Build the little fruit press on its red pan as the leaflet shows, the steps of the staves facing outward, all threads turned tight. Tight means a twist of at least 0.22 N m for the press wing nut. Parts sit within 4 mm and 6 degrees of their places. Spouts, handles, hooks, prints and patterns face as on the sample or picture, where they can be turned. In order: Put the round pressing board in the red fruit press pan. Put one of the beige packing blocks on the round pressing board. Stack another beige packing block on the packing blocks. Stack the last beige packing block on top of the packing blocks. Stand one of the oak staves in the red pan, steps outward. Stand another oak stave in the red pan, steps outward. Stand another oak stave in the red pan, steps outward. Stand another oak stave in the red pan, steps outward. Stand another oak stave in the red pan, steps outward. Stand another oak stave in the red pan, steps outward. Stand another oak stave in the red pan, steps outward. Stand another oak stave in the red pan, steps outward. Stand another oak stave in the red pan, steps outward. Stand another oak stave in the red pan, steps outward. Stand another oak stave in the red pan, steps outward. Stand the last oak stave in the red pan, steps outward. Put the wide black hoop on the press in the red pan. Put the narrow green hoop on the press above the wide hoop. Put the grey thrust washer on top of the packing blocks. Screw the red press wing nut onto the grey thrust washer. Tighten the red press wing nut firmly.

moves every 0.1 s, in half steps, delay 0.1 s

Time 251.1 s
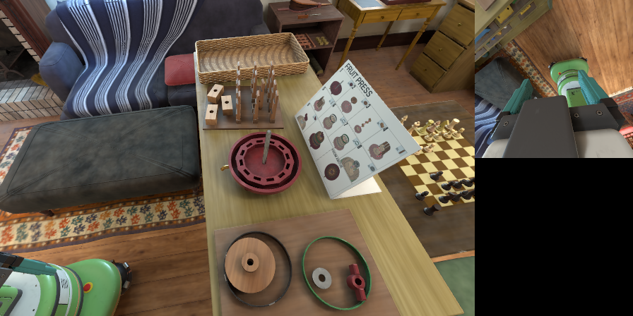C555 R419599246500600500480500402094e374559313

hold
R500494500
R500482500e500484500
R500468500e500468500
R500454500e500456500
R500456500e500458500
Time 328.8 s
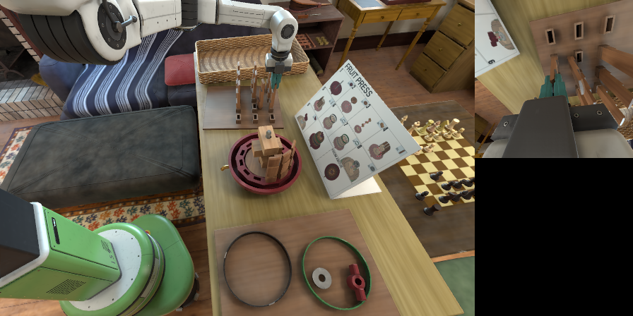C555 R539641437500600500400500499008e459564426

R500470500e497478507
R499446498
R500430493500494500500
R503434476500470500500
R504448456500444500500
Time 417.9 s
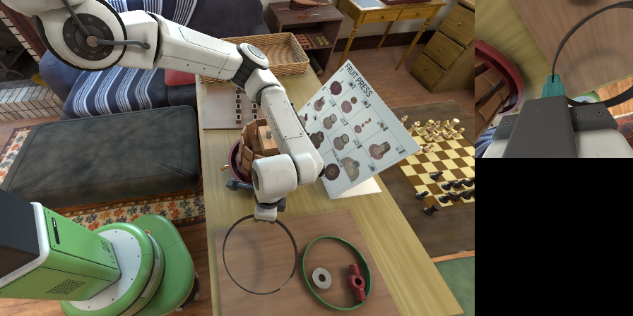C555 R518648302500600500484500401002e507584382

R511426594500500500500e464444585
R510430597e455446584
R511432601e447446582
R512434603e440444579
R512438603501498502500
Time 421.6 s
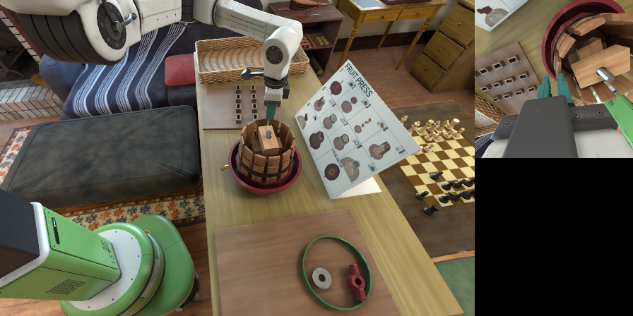C555 R528629382501600502485502401016e460560427

R502472496500500500508
R509460474500496500500
R517458447500490500500e549480491
R529472418500484500500
R536492396498480501500
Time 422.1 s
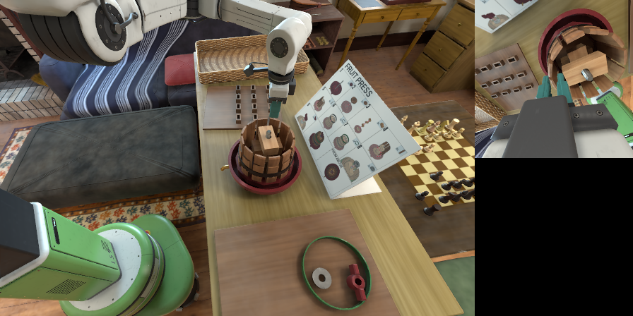C555 R531621374501600502490502401020e465557427

R541506383498480501500
R540512381500480500500e603526437
R538516382499478498500e596522432
R538518385499478498500e590522426
R540520385499478498500e585526418
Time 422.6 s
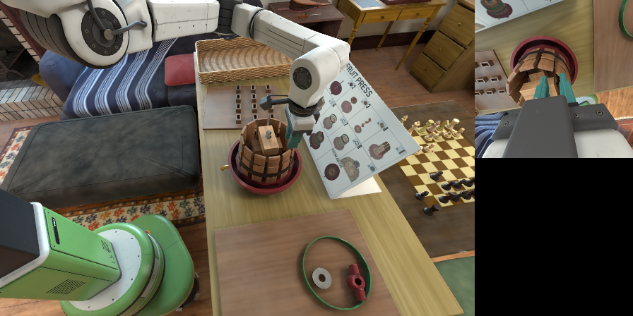C555 R540624344500600501509501400024e491562412

R540522385499478498500e578524413
R539524384497478499500e572522407
R539524384497480499500e566520404
R538522385499480498500e561518398
R539524386499480498500e553516396
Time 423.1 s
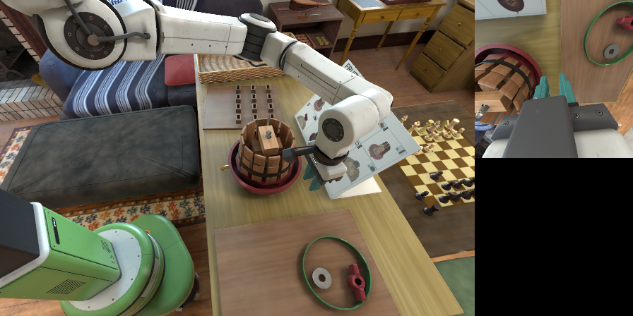C555 R551630313499600500528501404024e511568388

R538532392499480498500e542518399
R533546403499482498500e530522405
R524566433499488498500e512530429
R514584464499494498500e497538453
R507592488e486544473
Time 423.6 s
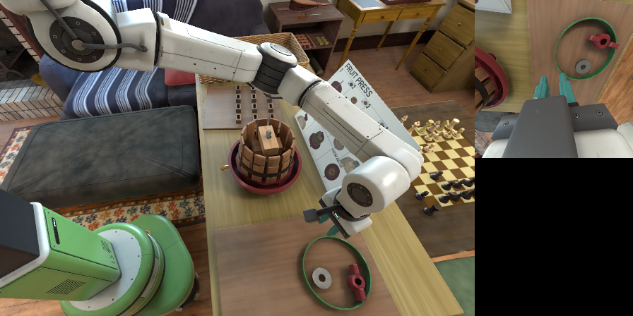C555 R558643289499600500543501410024e521573363

R502588499e485540481
R501566502e488528489
R498542501e493518493
R500520500
hold
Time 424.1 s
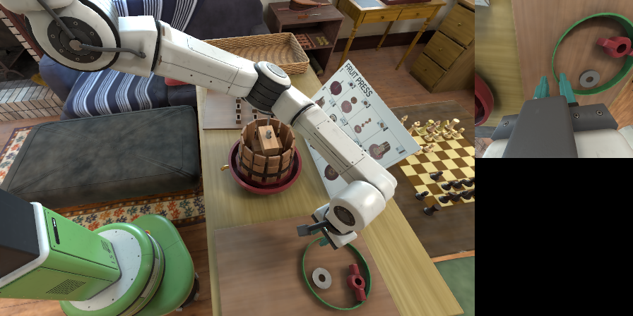C555 R559660288500600500543500410024e518582357

hold
hold
R498510501500498500500
R498524501
R498540501
R501548502500500500476
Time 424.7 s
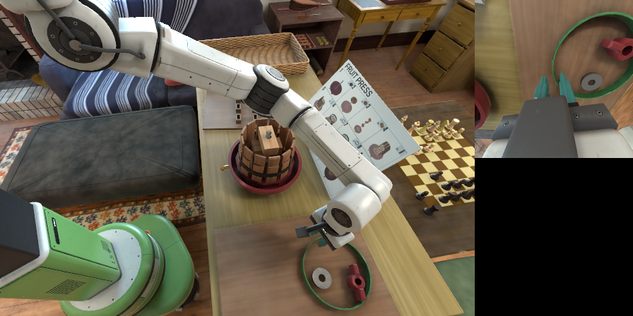C555 R559664288500600500544500410024e517584357

R501542502
R498528501
R500512500
R500504500
hold
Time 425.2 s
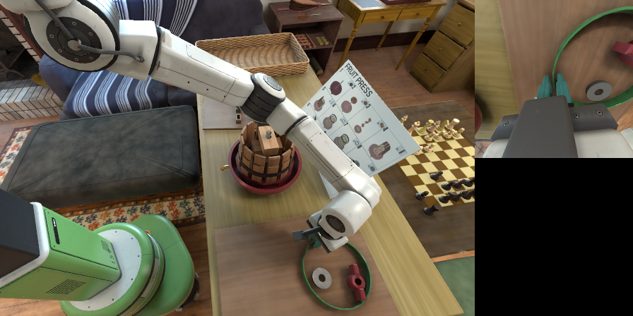C555 R559672288500600500544500410010e515588354

hold
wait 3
R499486498
R499468498
R502440499e514472520
R501418502e516462528
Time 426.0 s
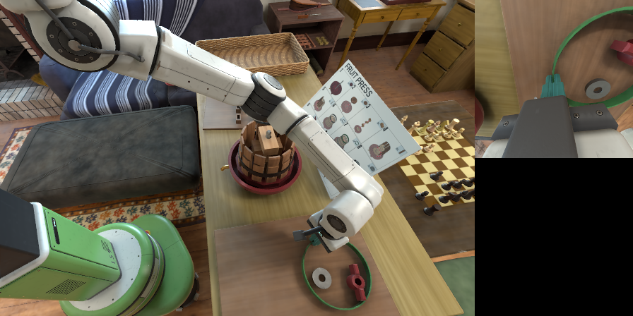C555 R559670288500600501544501410004e516587355

R501404502e516458528
R500402500e515458526
R494402509e511460534
R487406523e504462545
R474420551e490470567
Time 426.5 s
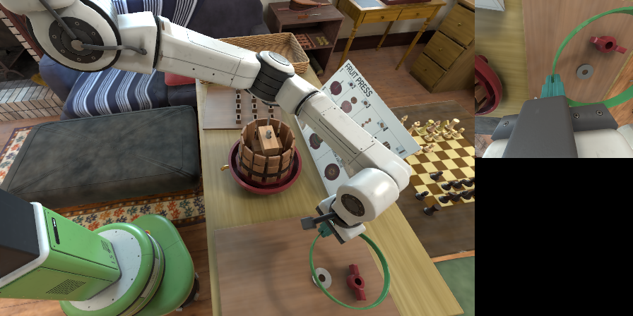C555 R558646289500600501543501410004e520576362

R462438579e473480591
R451452599e459486603
R447462604e447490607
R447466607e438488605
R445466608e432486602
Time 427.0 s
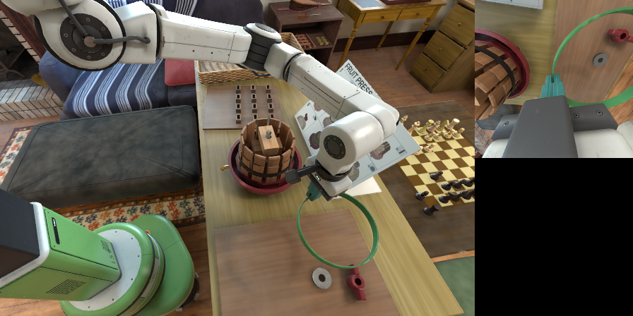C555 R548630310500600500543500410004e513571384

R445466608e424484598
R445468608e417484591
R445468608e407482588
R445472608e399480583
R445474608e392480576
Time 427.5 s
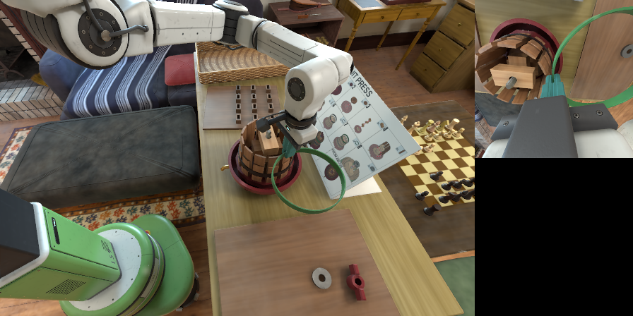C555 R534622338500600500543500410004e492566410

R446478609e385478569
R445482610e378480559
R445486608e376482548
R452502596e387488533
R461518578
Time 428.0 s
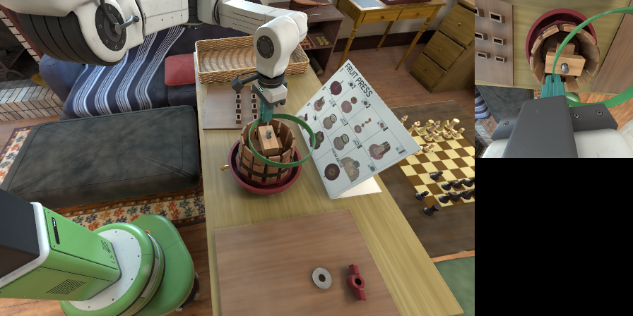C555 R520617367500600500543500410004e462561426

R476528546
R491528518
R499518503
hold
hold
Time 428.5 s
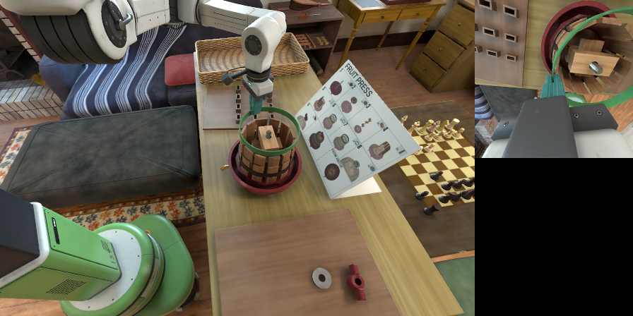C555 R515623379500600501544501410004e449562429

R501498497497500499500
hold
R502506499
R502516499
R501522497496502498500
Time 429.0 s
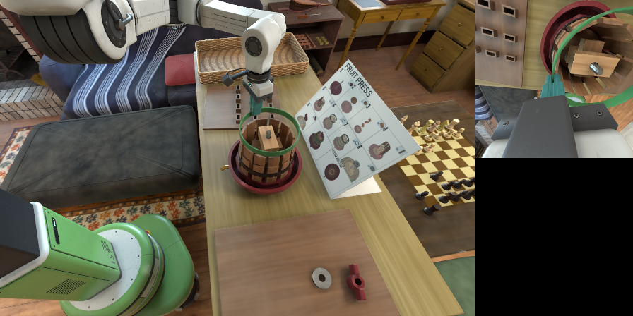C555 R515624379500600500544500410004e449563429

R499520498
R500518500
R500516500
hold
R499502498500500500513
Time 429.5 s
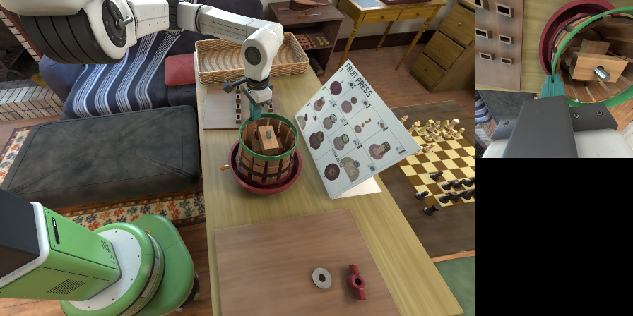C555 R515629379500600499543499410004e448566428

hold
R502498499
hold
hold
hold
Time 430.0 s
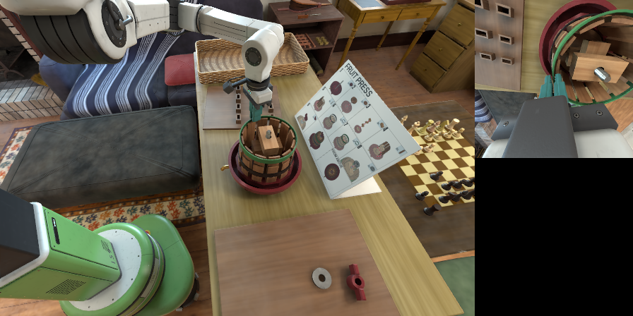C555 R515629378500600499543499410012e448567428

hold
hold
R499486498
R501470497500500500540
R504448488500500500540e521468505
R511436470500502500540
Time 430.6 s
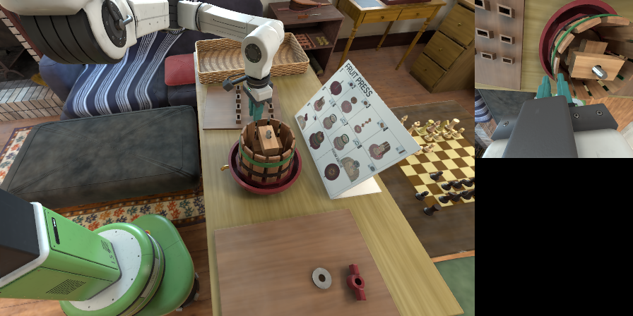C555 R515626378500600499543499410017e448565428

R525452437500506500540
R536482408500510500540
R542504391500510500540
R542514391500510500536e617514452
R542520391500512500500
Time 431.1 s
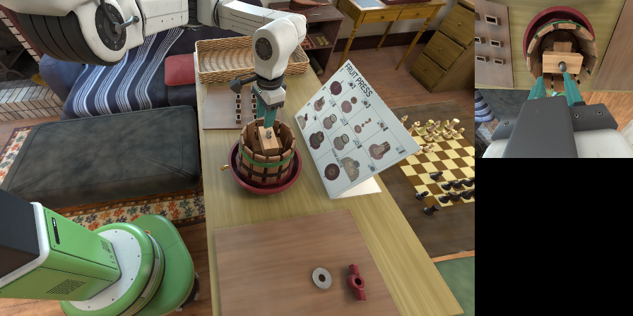C555 R522618360500600499538499407043e468563424

R542522391500512500500
R541524390500510500500
R542528391500510500500e594518421
R540530393499512498500e585514418
R542532394499512498500e577514414
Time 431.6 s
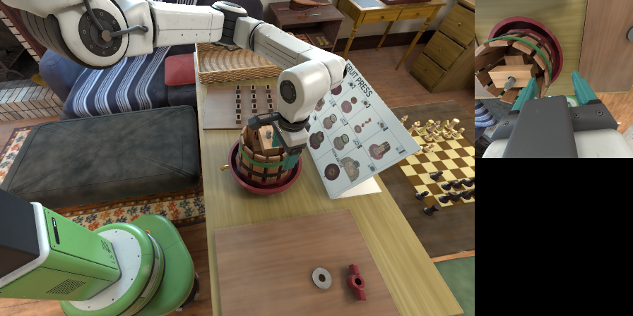C555 R533624331499600500528500404070e496568406

R542532394499510498500
R542534394499510498500
R540536395499510498500
R540536395500510500500e549510399
R542536394500510500500e544506395
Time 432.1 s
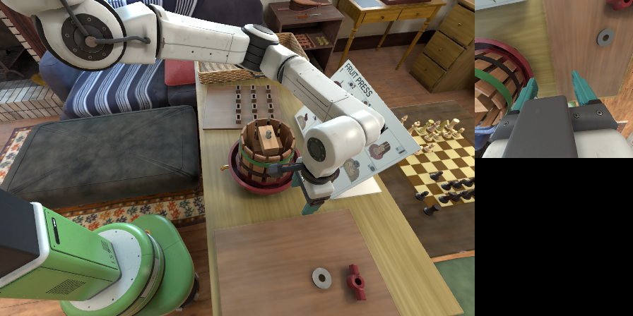C555 R543633303500600499519500402070e514573381

R542536394499512498500e538506392
R543536396499512498500e529506390
R542538399501510497500e521504389
R538548406499508498500e512508390
R532560420499508498500
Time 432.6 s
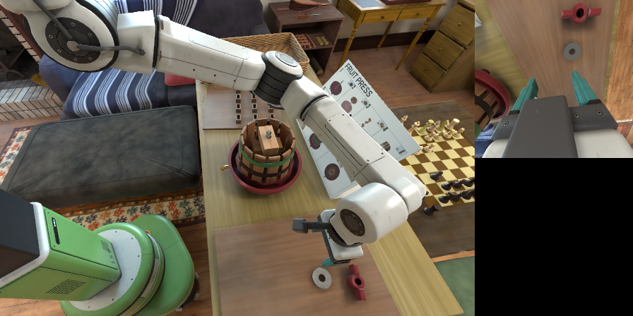C555 R554643275499600500509500400070e523574351

R523572448
R512578475499504498500
R505562494
R503540501499500498500
R503518501
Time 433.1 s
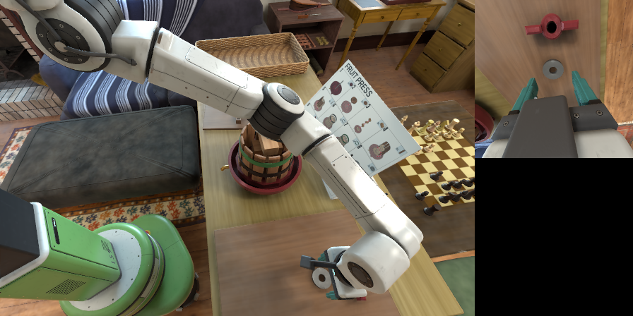C555 R558661263499600500504500400070e521580333

hold
hold
hold
R499508503
R499518503
R498532504
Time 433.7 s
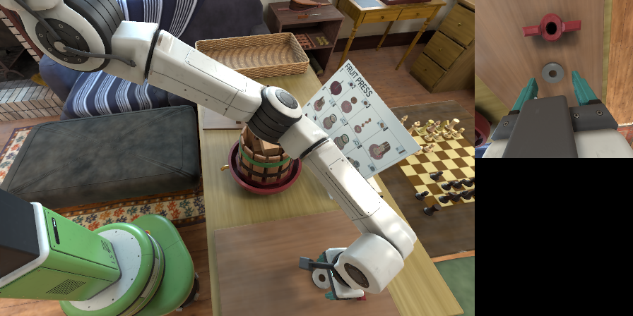C555 R558664263500600500505500400070e520582332

R498538501500500500472
R498534501
R500522500
R498512501
hold
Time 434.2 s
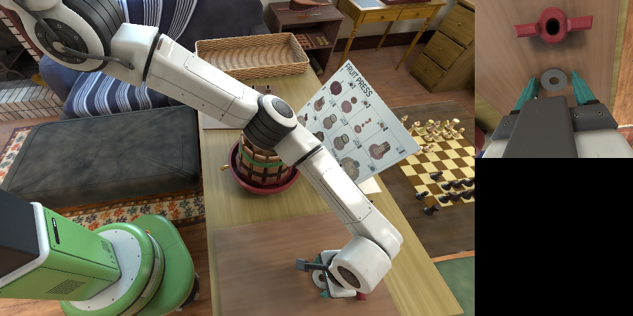C555 R558672263500600500505500400063e518585330

hold
hold
R500484500e507488507
R500468500
R499440506
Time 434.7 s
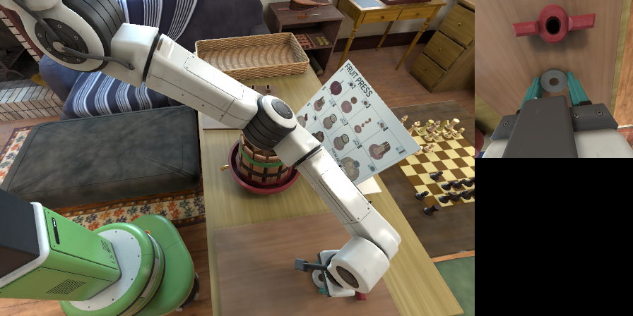C555 R558672263500600500505500400051e518585330

R496420515
R490408531e520464564
R481410547500500500500e516464576
R474418569e505472593
R468430585e495480603
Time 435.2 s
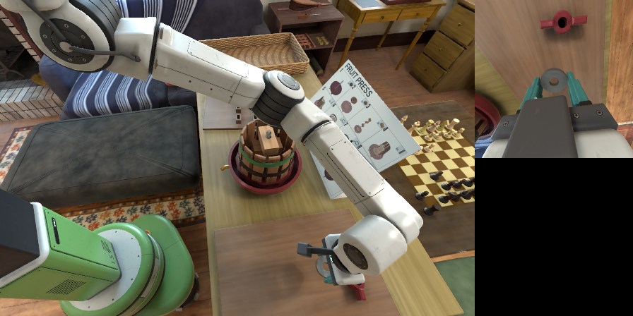C555 R556652269501600500505500400051e522577344

R466444599e485484609
R461454606e475486612
R459458610e466486613
R459458610e460484607
R456458610e453482605
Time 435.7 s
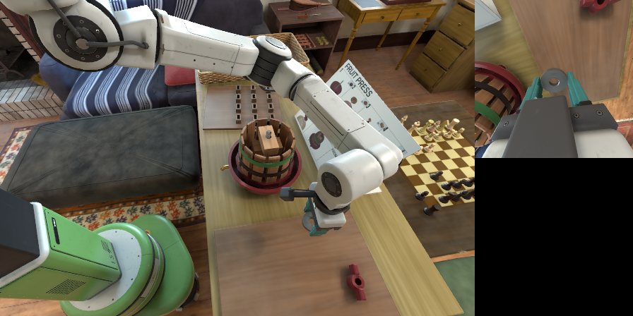C555 R547637295501600499505499400051e518573373

R458458609e446478602
R459458610e438476601
R459458610e430474596
R459456610e426470590
R461456609e419468584
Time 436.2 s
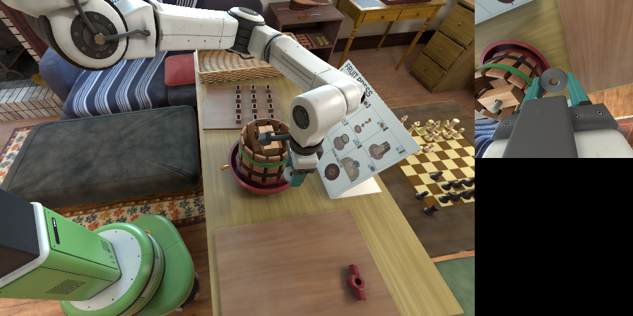C555 R537627324501600499505499400051e503567400

R461456609e412468580
R461460606e409468569
R464476597e410476559
R470496581501500502500
R481514550
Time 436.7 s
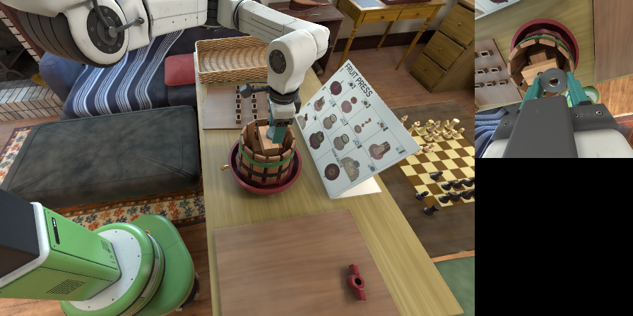C555 R527617352501600500504499400051e479559420

R491524518
R499518503
hold
hold
hold
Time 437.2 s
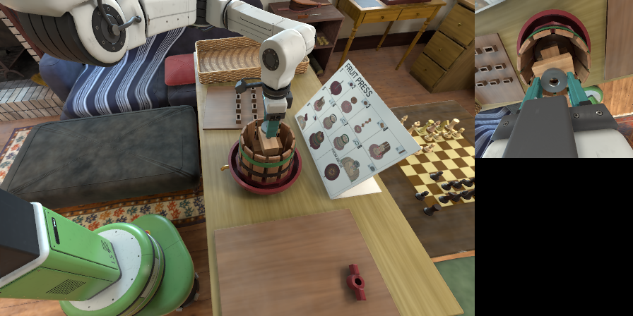C555 R524621359500600500505500400051e472561423

R499506498
R498516497
R498520497
R499522498
R500522500
R500522500
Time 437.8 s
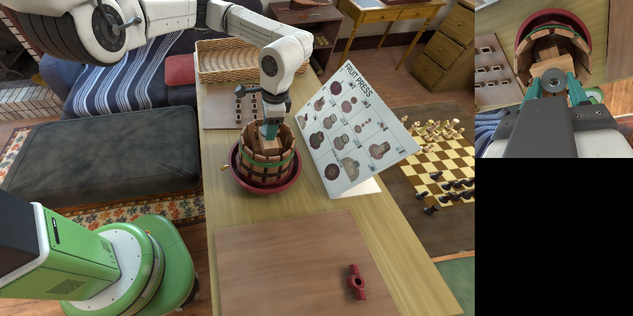C555 R524625358500600500505500400051e472563422

R500520500
R500518500500500500517
R500510500
hold
hold
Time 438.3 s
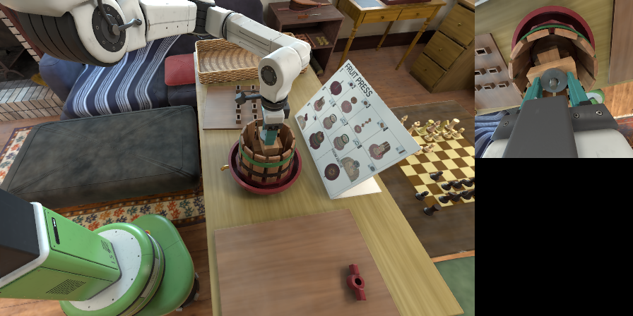C555 R524630358500600500504500400051e471566422

hold
hold
hold
hold
R500490500
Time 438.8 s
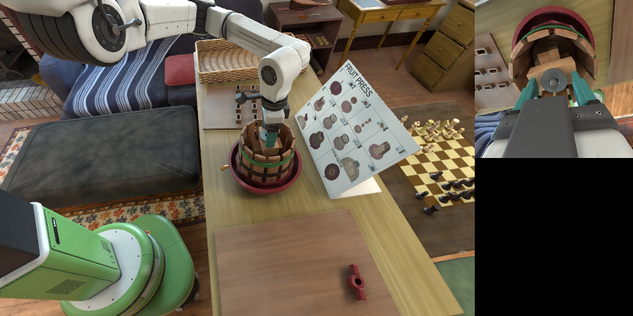C555 R524630358500600500504500400068e471566422

R500476500
R499456498e508474504
R499446498e509466506
R500452500e506470505
R500468500
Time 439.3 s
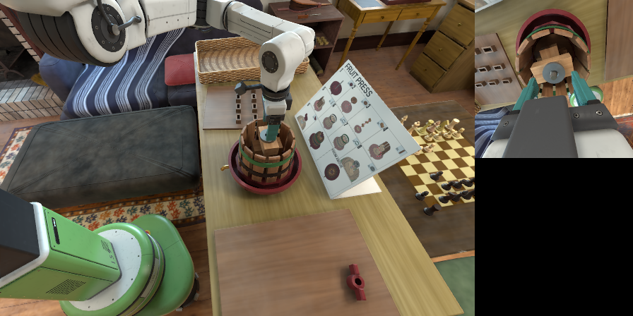C555 R524620358500600500505500400068e473561423

R500484500
hold
hold
hold
B500500496
B500499485
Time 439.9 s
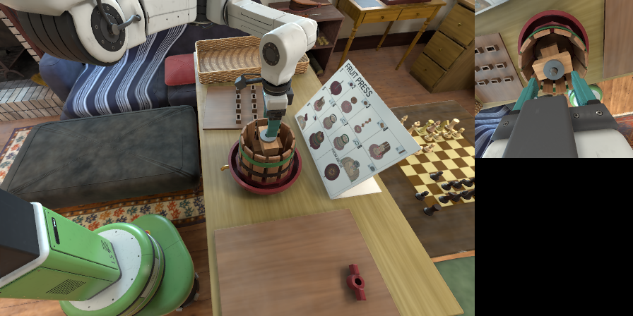C555 R524617358500600500504500400068e473559423

B500498469
B499497454
R499498498 B499497443
B499496436
B499496433
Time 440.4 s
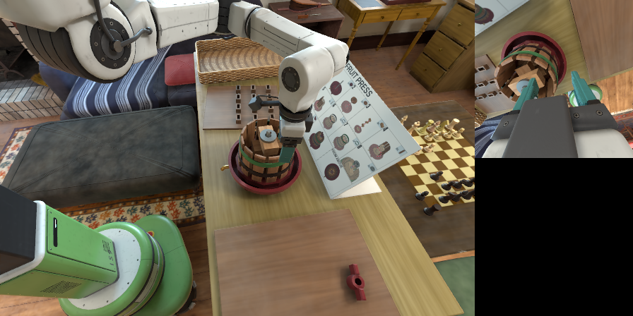C555 R533617331500600500489500401068e490559407

B499496434
B499496439
B499497448
B499498461
B500499477
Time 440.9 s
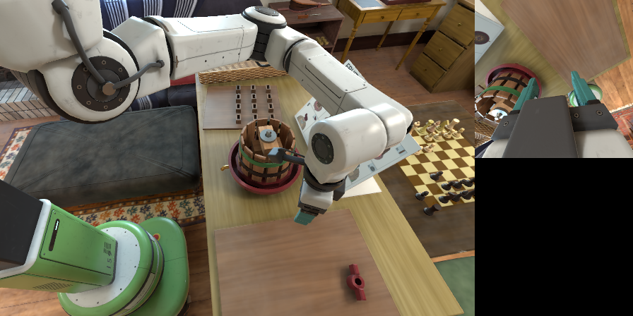C555 R538617292500600500467500406068e514559374

hold
hold
hold
hold
hold
R508508494500498500526
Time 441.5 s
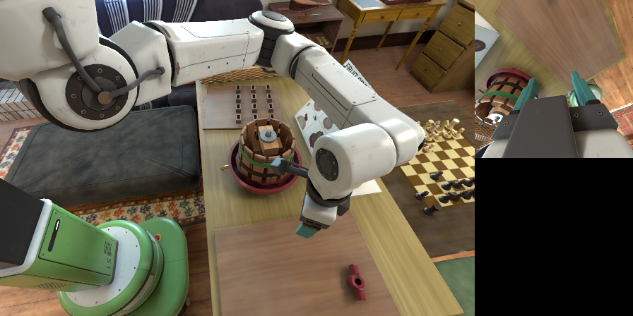C555 R538617288500600500464500407068e517559368

R520518486500496500500
R536536475500492500500
R554552466500488500500
R567566457500484500500
R575572454500482500500
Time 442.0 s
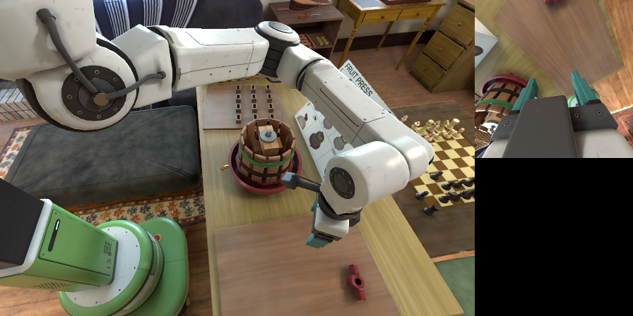C555 R546625283499600500470500405074e521563362

R578576451499482498500e533534431
R580576450501482497500
R579576449501482497500
R579574449499482498500
R573570455499484498500
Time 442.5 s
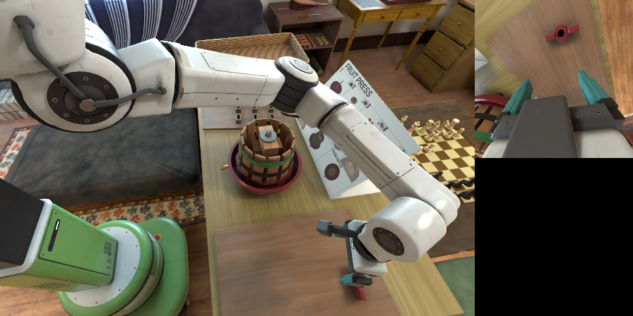C555 R566645270499600500486500401094e529573343

R564560459499486498500
R545542470499488498500
R529524482e510502464
R514510493501498497500
R505502497
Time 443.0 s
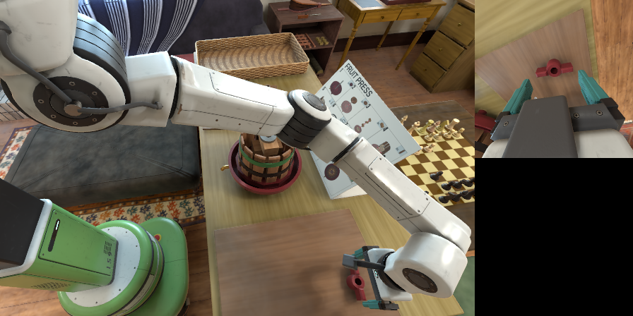C555 R580658261499600500497500400094e533579326

hold
hold
hold
hold
R500510500
R500524500
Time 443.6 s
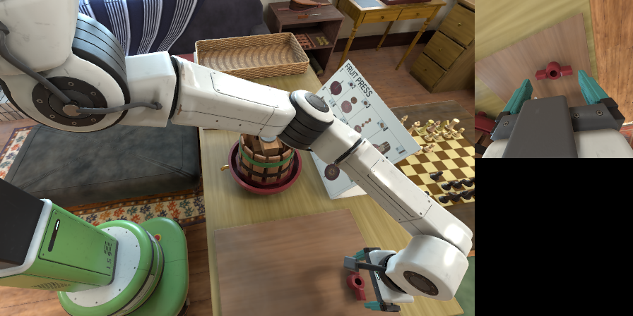C555 R580659260500600500497500400094e533578325

R498538501
R498544501500502500480
R497540499
R500528500
hold
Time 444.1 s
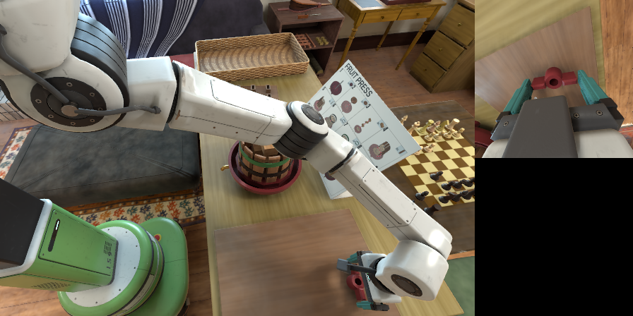C555 R580669261500600500496500400088e531583322

R500504500
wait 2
R500490500
R498474501
R496444505500498500500e508470529
R492420513
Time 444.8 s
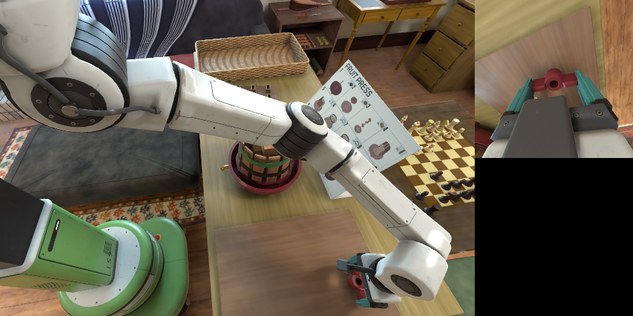C555 R580667261500600500496500400084e531583322

R486408529500496500500
R476410546500494500500
R462424565498492501500e480468588
R452438579499490503500
R447450592501488502500
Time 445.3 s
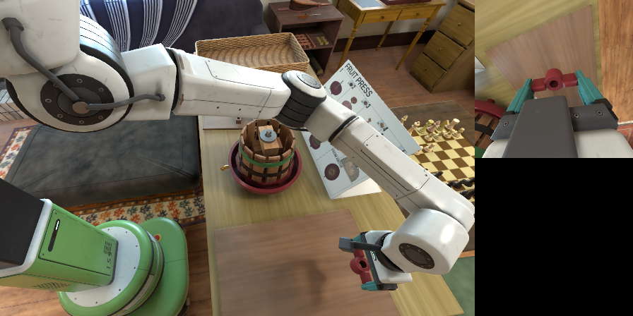C555 R575647270501600499500499400084e531574339

R443458597501488502500
R441462601500488500500e436486597
R441462601500488500500e431480593
R441462601501486502500e424478591
R439462599499486503500e420478581
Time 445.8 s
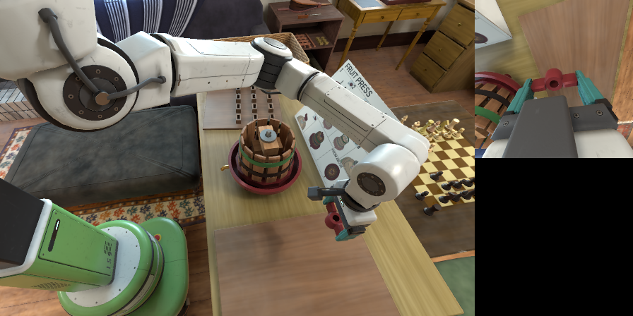C555 R561635295501600500511500401084e516570365

R442462600501488502500e415476577
R441462598501488502500e409474572
R441462598501488502500e403472566
R441460601500488500500e395470559
R442462600500488500500e392470552
